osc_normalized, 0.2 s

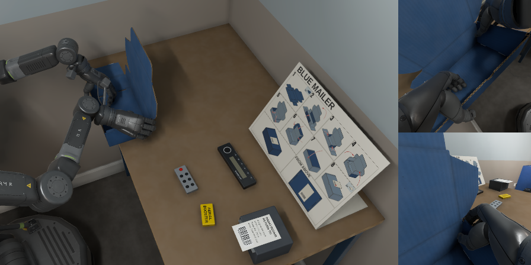R 624 -128 911, 66 9 -75, 34 -92 19, 17, tips 16 31 124, 21 63 125, 4 62 126, -12 57 122, -28 59 109. L 538 88 886, -25 -5 -97, -85 48 20, 59, tips 16 -10 125, 21 -84 126, 4 -83 125, -12 -85 122, -27 -86 110. Base. Camera 243 -924 1941, 38 50 -78, 80 -60 0

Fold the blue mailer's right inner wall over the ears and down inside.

[-0.019, 0.007, 0.002, 0.000, 0.000, 0.000, 0.67, 0.000, 0.000, 0.000, 0.000, 0.000, 0.000, 0.000, 0.000, 0.000, 0.000, 0.000, 0.000, 0.000, 0.000, 0.000, 0.000, 0.000, 0.000, 0.000, 0.000, 0.000, -0.44, 0.000, 0.000, 0.000, 0.000, 0.000, 0.000, 0.000, 0.000, 0.000, 0.000, 0.000, 0.000, 0.000, 0.000, 0.000, 0.000, 0.000, 0.000]
